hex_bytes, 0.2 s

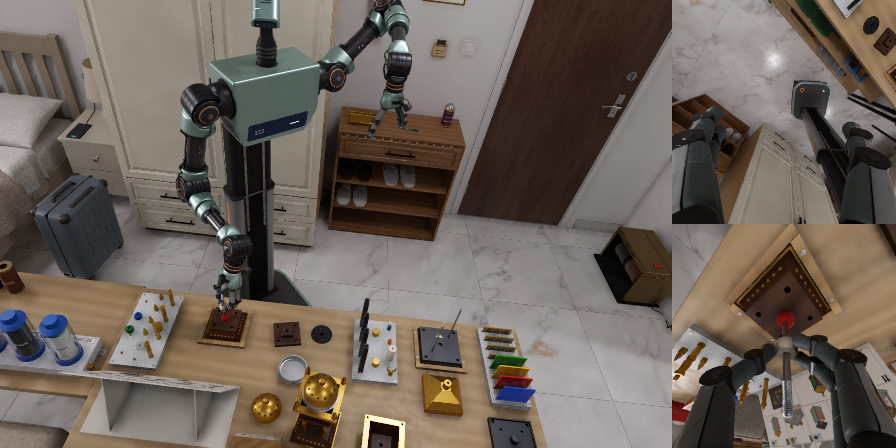R -264 1246 934, -21 95 -23, 75 0 -66, 18, tips 0 -18 145, 12 17 146, -12 18 147. L 252 796 1386, 0 100 0, -81 0 -59, 126, tips 0 75 145, 12 -74 147, -12 -74 147. Base. Camera 1377, 6 67 74, 100 -9 0

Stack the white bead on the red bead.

8628029198037C2802FA58008008008008008008008008008037FB802800800800000800800800800800800800800800800800800
